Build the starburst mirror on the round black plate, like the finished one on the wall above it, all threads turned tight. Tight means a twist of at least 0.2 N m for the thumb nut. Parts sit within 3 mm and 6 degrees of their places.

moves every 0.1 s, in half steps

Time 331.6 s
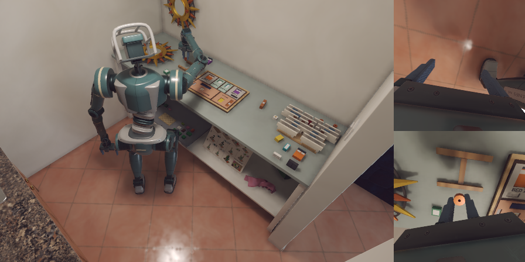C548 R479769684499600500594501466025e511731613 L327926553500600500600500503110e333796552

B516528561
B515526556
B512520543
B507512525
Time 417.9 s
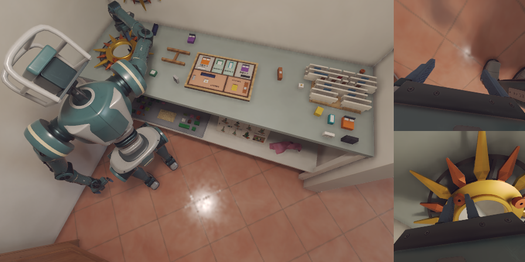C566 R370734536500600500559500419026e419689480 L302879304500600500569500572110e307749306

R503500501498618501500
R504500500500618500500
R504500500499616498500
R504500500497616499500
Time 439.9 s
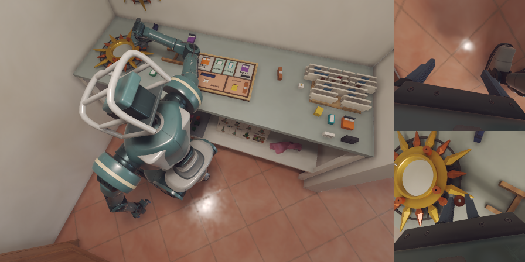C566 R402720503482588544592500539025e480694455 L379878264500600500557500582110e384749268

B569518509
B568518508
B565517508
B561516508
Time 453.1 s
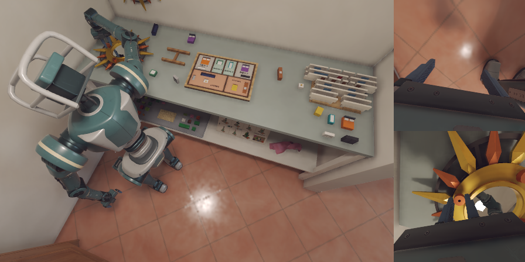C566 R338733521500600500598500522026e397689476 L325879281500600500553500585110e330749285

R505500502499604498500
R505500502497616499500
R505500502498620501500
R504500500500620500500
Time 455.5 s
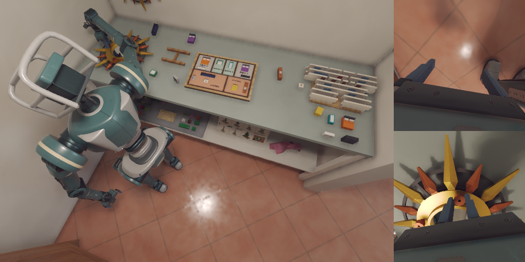C566 R337734521500600501505499600026e392697473 L325879281500600500553500585110e330749284

R504500503500570500510
R503500501500538500508
R503500501498516501500
hold
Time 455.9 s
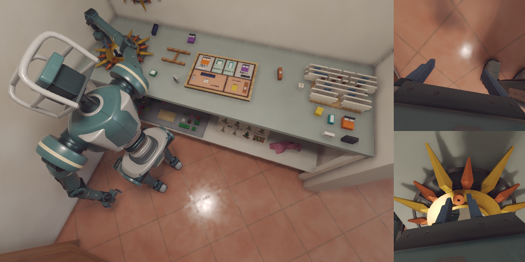C566 R338734521500600500529500596034e392698472 L325878281500600500553500585110e330749284

R500500500500496500500
R500500500500476500500
R499500498500452500500
R500500500502422499500
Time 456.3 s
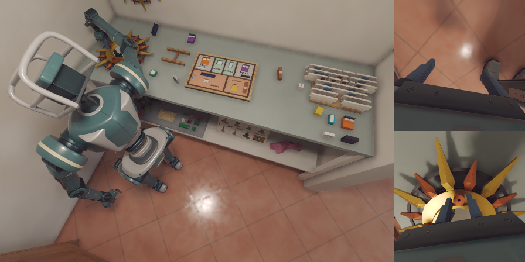C566 R338734521500600500505500600034e392698473 L325878281500600500553500585110e330749284

R500500500502398499500e503498501
R502500499502386499500
R501502497500384500500
R502500499500384500500
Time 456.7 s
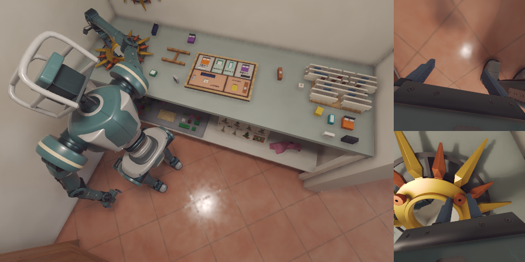C566 R338734521499600500431500573034e394697473 L325878281500600500553500585110e330749285

R500500500502384499500
R501500502502384499500
R500500500500384500500
R500500500500384500500
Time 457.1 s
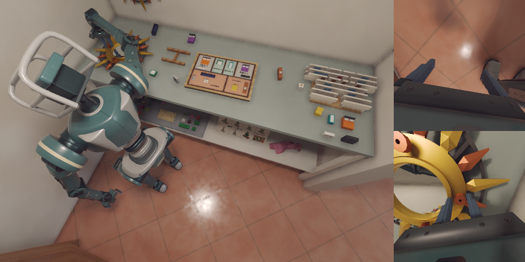C566 R338734521500600499400500497034e395694474 L325878281500600500553500585110e330749285

R500500500502384499500
R501500502502384499500
R500500500500384500500
R500500500500384500500
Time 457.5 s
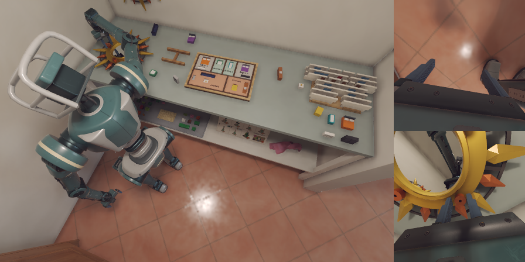C566 R338734521500600499435500424034e395692475 L325879281500600500553500585110e330749285

R500500500500384500500
R500500500500384500500
R500500500501384502500e503500501
R500500500501384502500
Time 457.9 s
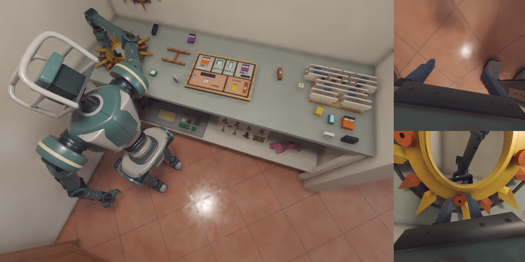C566 R338734521500600499513499401034e396691475 L325878281500600500553500585110e330749285

R500500500502384499500
R500498500502384499500
R500500500502384499500
R501500502500384500500
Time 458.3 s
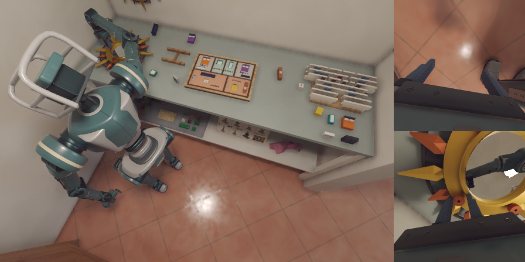C566 R338734521501600500582500443034e397690476 L325878281500600500553500585110e330749285

R500500500500384500500
R500500500502384499500
R500500500502386499500
R500500500500406500500
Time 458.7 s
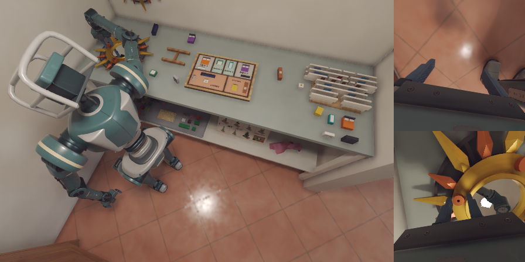C566 R338734521500600501598499521034e397689476 L325879281500600500553500585110e330749285

R500500500500432500481
R500500500500464500500
R500500500500486500500
hold
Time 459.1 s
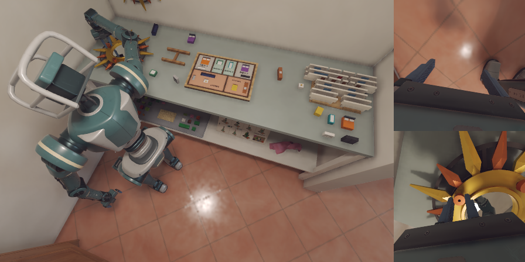C566 R338734521500600500590500543026e397688476 L325879281500600500553500585110e330749285

hold
hold
R503500501500526500500
R503500501499552498500
R503500501499582498500
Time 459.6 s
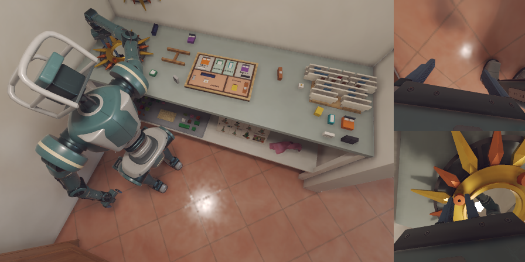C566 R338734521500600500596500528026e397688476 L325879281500600500553500585110e330749285

R503500501500604500500
R504500500500616500500e496512500
R504500500498618501500
R504500500498620501500
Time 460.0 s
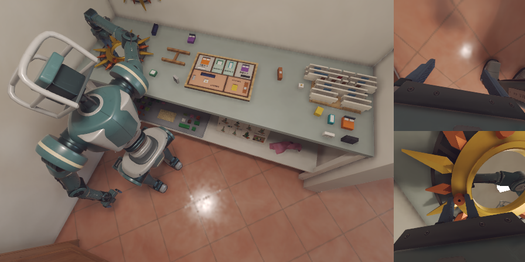C566 R338734521500600500588500453026e396690476 L325879281500600500553500585110e330749285

R504500500498620501500
R504500500497620499500
R504500500497618499500
R504500500499618498500
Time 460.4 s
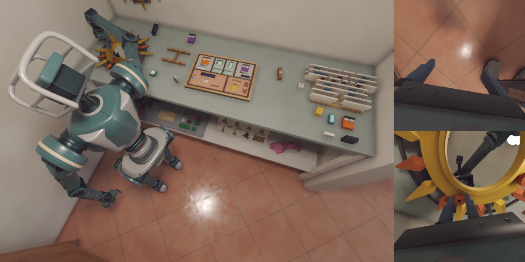C566 R338734521500600500525500403026e396691475 L325879281500600500553500585110e330749285

R504500500497620499500
R504500500497620499500
R504500500497618499500
R504500500497618499500
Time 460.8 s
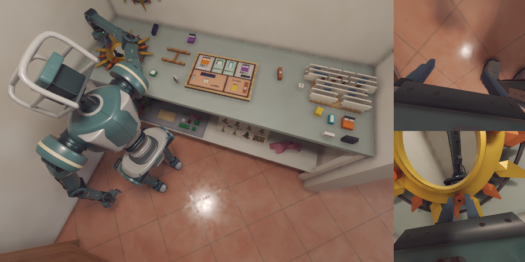C566 R338734521500600500445500417026e396692475 L325879281500600500553500585110e330749285

R504500500497620499500e494510497
R503500501498620501500
R503500501498620501500
R503500501498618501500
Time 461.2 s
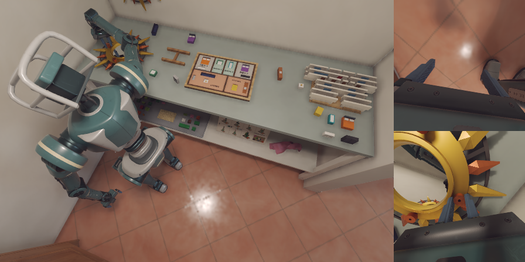C566 R338734521500600500401500486026e395694474 L325879281500600500553500585110e330749285

R503500501498618501500
R503500501498620501500
R503500501498620501500e496516493
R503500501498618501500
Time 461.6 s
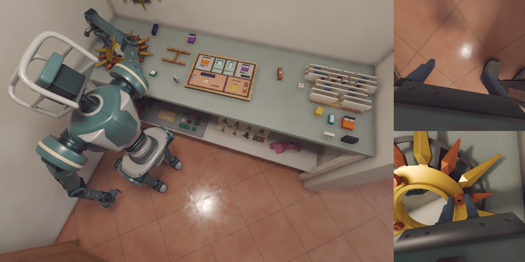C566 R338734521500600500423500564026e394696474 L325879281500600500553500585110e330749285

R503500501498618501500
R503500501500618500500
R503500501500614500500
R503500501500594500500
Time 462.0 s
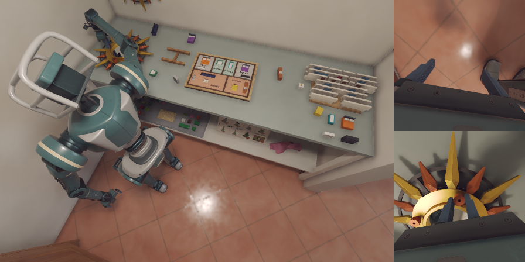C566 R338734521499600501495499600026e393698473 L325879281500600500553500585110e330749284

R503500501498568501510
R503500501498538501508
hold
hold
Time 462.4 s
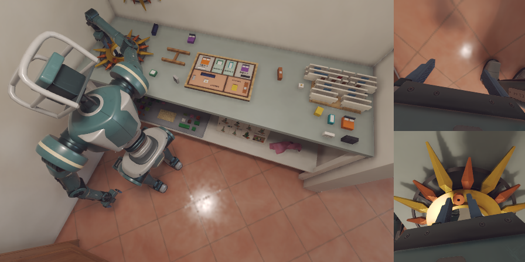C566 R338734521499600500527500596034e393699472 L325878281500600500553500585110e330749284

R500500500499496498500
R500500500500478500500
R500500500502452499500
R500500500502422499500
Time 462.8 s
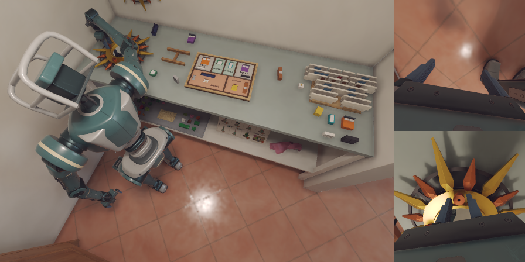C566 R338734521500600501511500599034e393698473 L325878281500600500553500585110e330749284

R500498500502398499500
R500500500500388500500
R500500500500384500500
R500498500502384499500e501496502
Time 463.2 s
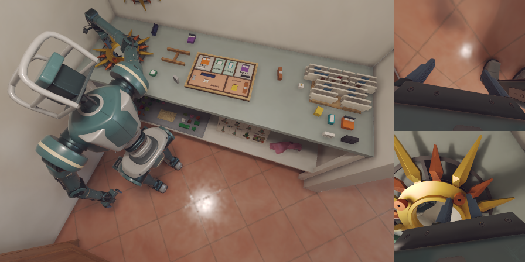C566 R338734521500600500438500579034e394696474 L325878281500600500553500585110e330749284

R500498500502384499500
R499500498500384500500
R500500500500384500500
R500500500502384499500
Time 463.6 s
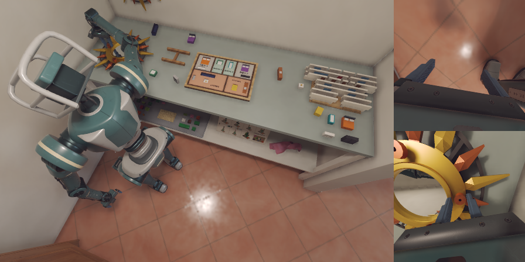C566 R338734521500600500400500507034e395695474 L325878281500600500553500585110e330749285

R500500500502384499500
R500500500500384500500
R501500502500386500500
R500500500501386502500
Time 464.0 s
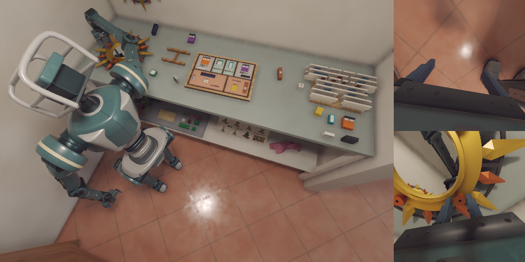C566 R338734521500600499428500431034e395692475 L325878281500600500553500585110e330749285

R500500500501384502500
R500500500502384499500
R500500500502384499500
R500500500502384499500
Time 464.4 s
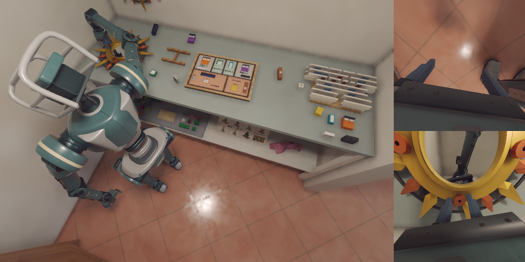C566 R338734521500600500502500400034e396691475 L325879281500600500553500585110e330749285

R500500500500384500500
R500500500500384500500
R500500500500386500500
R500500500502386499500e500502500
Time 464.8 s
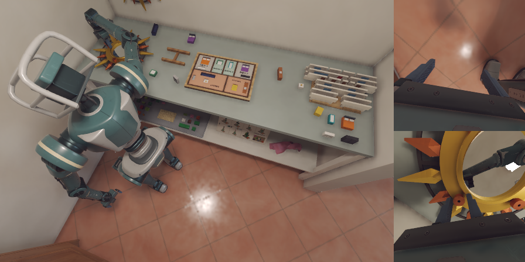C566 R338734521500600500575499434034e397689476 L325879281500600500553500585110e330749285

R500500500502384499500
R500500500500384500500
R501498502500388500500
R500500500500408500500
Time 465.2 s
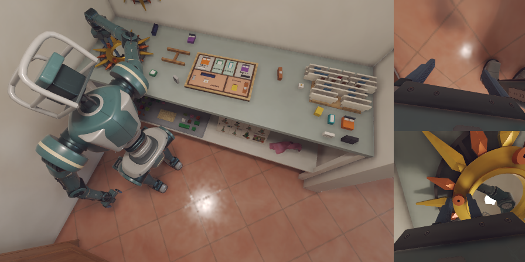C566 R338734521500600500599500511034e397689476 L325878281500600500553500585110e330749284

R500500500500432500481
R500500500500462500500
hold
hold
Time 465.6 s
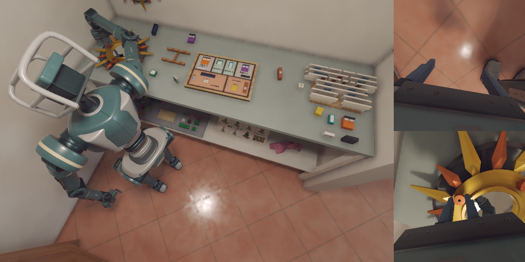C566 R338734521500600500591500542026e397688476 L325879281500600500553500585110e330749284

hold
hold
R504500500500524500500
R504500500500552500500
R504500500499582498500
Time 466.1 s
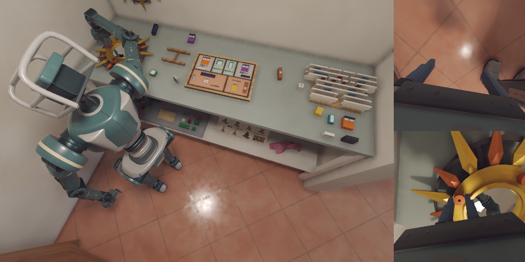C566 R338734521500600500596500527026e397689476 L325879281500600500553500585110e330749284

R504500500499604498500
R504500500498616501500
R504500500498618501500
R504500500497620499500
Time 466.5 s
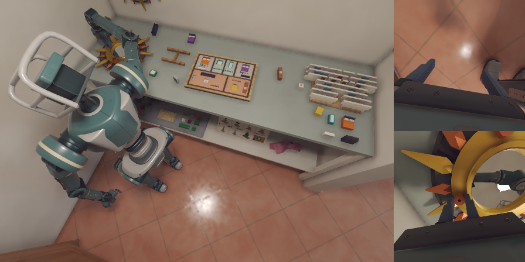C566 R338734521500600500588500452026e397689476 L325879281500600500553500585110e330749284

R504500500499620498500
R504500500499620498500
R504500500497618499500e498510496
R504500500497618499500
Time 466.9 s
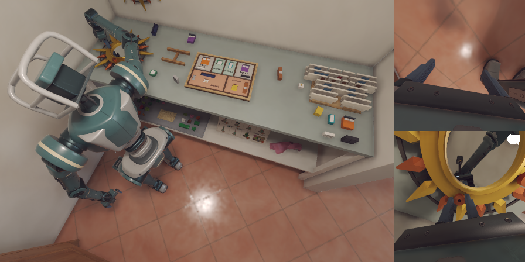C566 R338734521500600500524500403026e396691475 L325879281500600500553500585110e330749284

R504500500497618499500
R504500500497620499500
R504500500498620501500
R504500500498620501500
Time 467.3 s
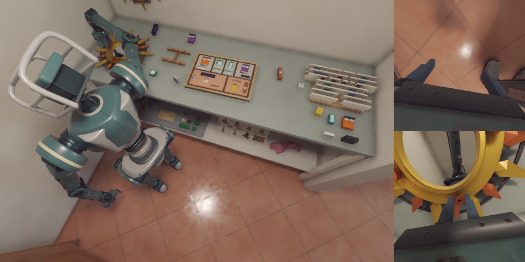C566 R338734521499600500444500417025e396692475 L325879281500600500553500585110e330749285

R504502500497618499500e495512496
R504502500497618499500
R504502500498620501500
R504502500498620501500
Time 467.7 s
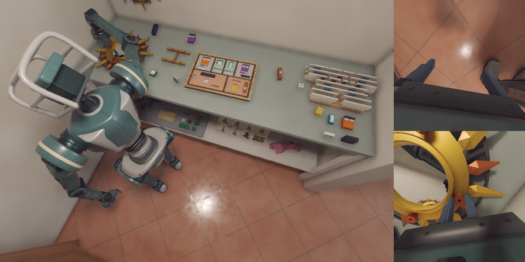C566 R338734521499600501401499486025e395694474 L325879281500600500553500585110e330749285

R504502500498620501500
R504502500497618499500
R504502500497618499500
R504502500497620499500e492514493
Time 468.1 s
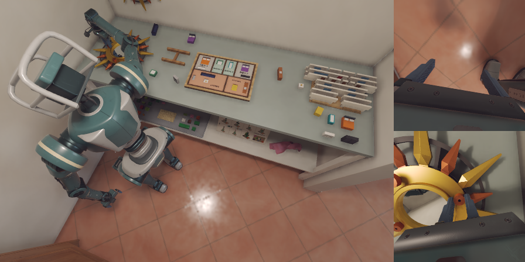C566 R338734521499600501423499564025e395696474 L325879281500600500553500585110e330749285

R504502500497620499500
R504502500497618499500
R504502500497614499500
R504502500497596499500
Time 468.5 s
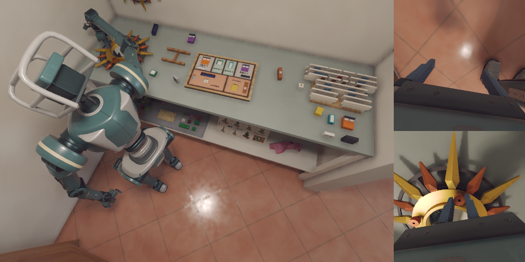C566 R338734521499600501494499600025e393698473 L325879281500600500553500585110e330749285

R504502500497572499510
R504502500499540498508
R501500502500516500500
R498498501500504500500
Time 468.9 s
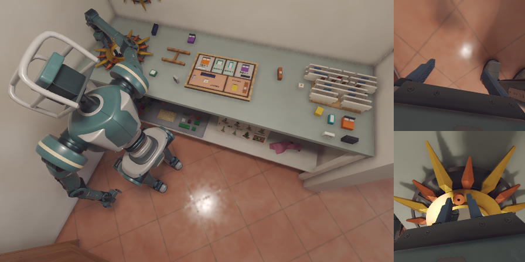C566 R338734521500600501527499596033e392699472 L325878281500600500553500585110e330749285

R500498500500498500500
R500500500500478500500
R500502500500452500500
R500500500500422500500
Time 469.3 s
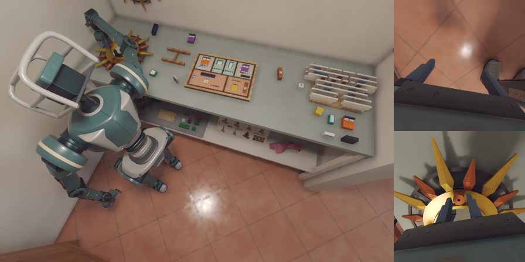C566 R338734521500600501511499599033e393698473 L325878281500600500553500585110e330749285

R502500499500400500500
R502500499502388499500
R500500500502386499500
R500500500500386500500
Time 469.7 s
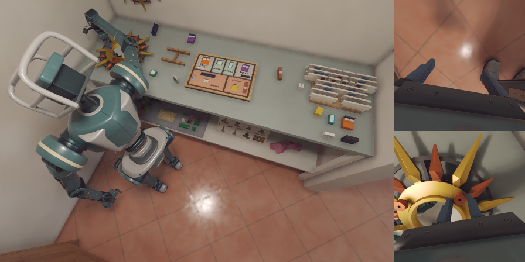C566 R338734521500600501439499580033e394696474 L325878281500600500553500585110e330749285

R500500500500386500500
R500500500502386499500e501496502
R500500500502386499500
R499500498500386500500
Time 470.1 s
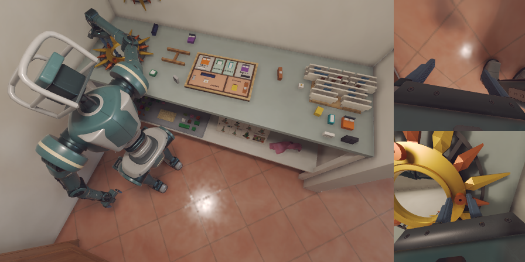C566 R338734521500600500400500510033e395695474 L325878281500600500553500585110e330749285

R500500500500386500500
R500500500502386499500
R500500500502386499500
R500500500500386500500
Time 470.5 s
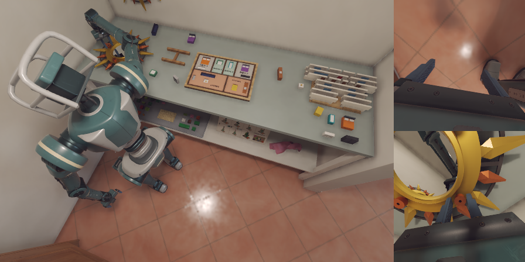C566 R338734521500600500425500434033e396693475 L325878281500600500553500585110e330749285

R500500500500386500500
R501500502500386500500
R500500500500386500500
R500500500500386500500
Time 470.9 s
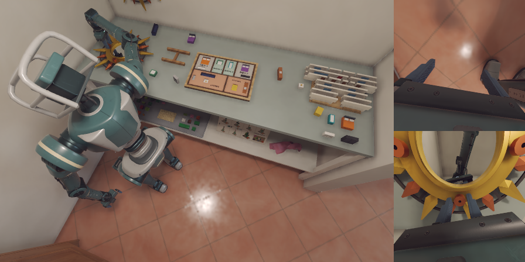C566 R338734521500600499497499400033e396691475 L325879281500600500553500585110e330749285

R500500500501384502500
R501500502503386501500
R500500500502386499500e500502500
R499500498502386499500
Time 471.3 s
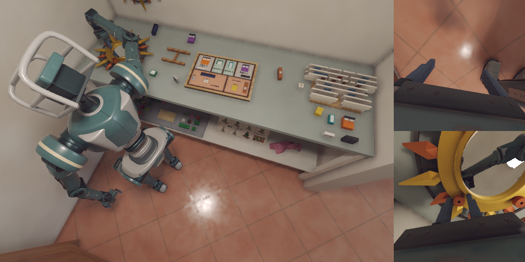C566 R338734521500600500572500430033e397690476 L325878281500600500553500585110e330749285

R499500498500386500500
R501500502500386500500
R500500500502390499500
R500500500502408499500
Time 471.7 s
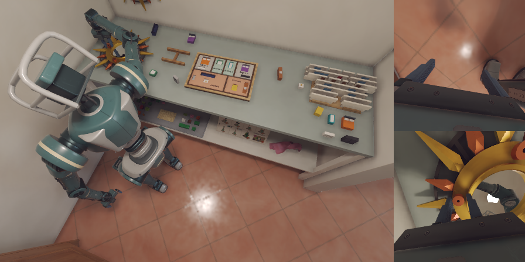C566 R338734521500600500600500504033e397689476 L325879281500600500553500585110e329749284

R500500500500432500481
R500500500500464500500
R503500501499488498500
hold
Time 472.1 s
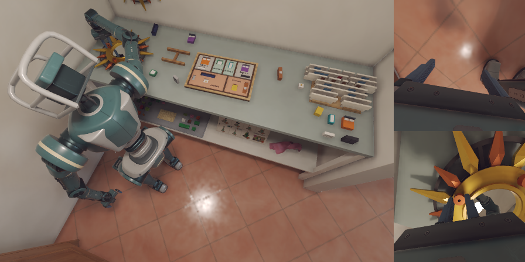C566 R338734521500600500594500535026e397689476 L325879281500600500553500585110e329749284

hold
hold
R504500500500524500500
R504500500500550500500
